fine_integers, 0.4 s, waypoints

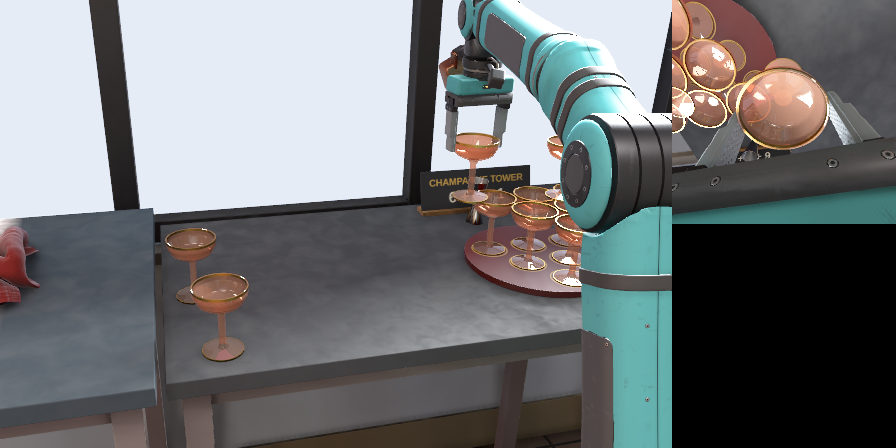R 690 -385 256, 0 0 -100, 31 95 0, 85. Camera -122 536 600, 74 -55 -39, -59 -80 1
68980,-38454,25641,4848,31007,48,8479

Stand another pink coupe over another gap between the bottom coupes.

59583,-49405,27774,5319,30940,-23,7997
